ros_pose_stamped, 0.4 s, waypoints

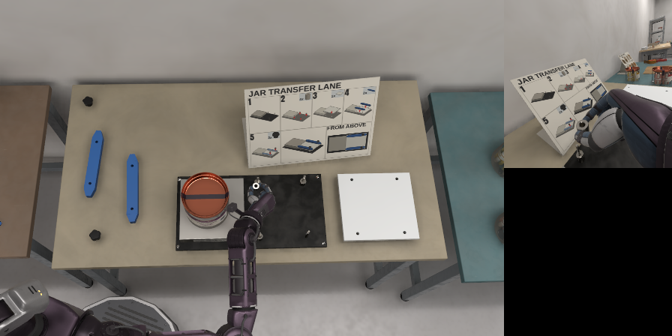R 618 -343 180, 65 49 -58, 66 -75 10, 8, tips 14 24 104, 14 51 105, 6 37 53, -9 36 47, -18 35 43. Base. Camera 114 -476 1608, 36 11 -93, 35 -94 3
pose: {position: {x: 0.6177, y: -0.3433, z: 0.1798}, orientation: {x: -0.823, y: -0.337, z: -0.442, w: 0.117}}
gripper: {position: 0.0077}
thumb: {thumb_x: 0.0141, thumb_y: 0.0237, thumb_z: 0.1041}
index: {index_x: 0.0137, index_y: 0.0505, index_z: 0.1053}
middle: {middle_x: 0.0057, middle_y: 0.0375, middle_z: 0.0525}
ring: {ring_x: -0.0089, ring_y: 0.0361, ring_z: 0.0467}
little: {little_x: -0.0183, little_y: 0.0349, little_z: 0.0427}
base: {forward: 0.0000, left: 0.0000, turn_left: 0.000}

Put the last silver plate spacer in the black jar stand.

pose: {position: {x: 0.5875, y: -0.4829, z: 0.1237}, orientation: {x: -0.876, y: -0.231, z: -0.414, w: 0.085}}
gripper: {position: 0.0000}
thumb: {thumb_x: 0.0149, thumb_y: 0.0380, thumb_z: 0.0999}
index: {index_x: 0.0157, index_y: 0.0364, index_z: 0.1001}
middle: {middle_x: 0.0057, middle_y: 0.0375, middle_z: 0.0524}
ring: {ring_x: -0.0087, ring_y: 0.0359, ring_z: 0.0467}
little: {little_x: -0.0178, little_y: 0.0344, little_z: 0.0433}
